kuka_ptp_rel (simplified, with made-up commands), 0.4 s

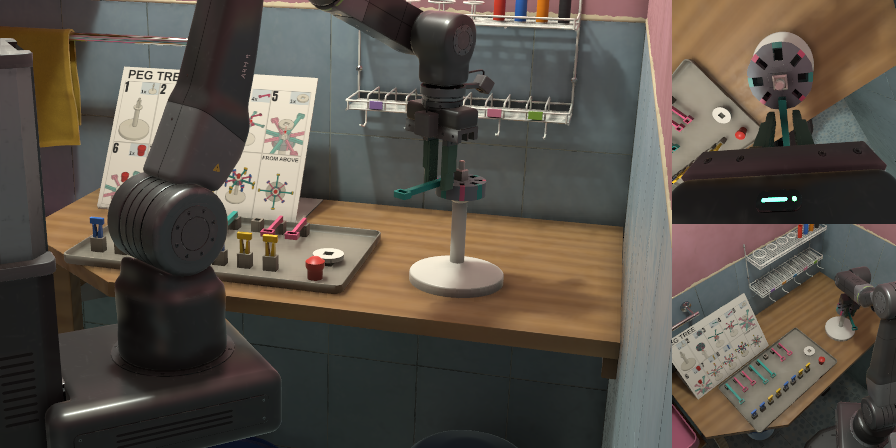R joints -18 29 86 0 65 3, 529 85 183, 0 1 -100, 26 -97 -1, 24. Torso joints 421. Base. Camera -300 -1208 609, 43 85 -31, 90 -45 1

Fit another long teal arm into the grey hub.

PTP_REL {A1 -0.27, A2 -1.32, A3 -1.20, A4 -0.01, A5 2.52, A6 0.29}
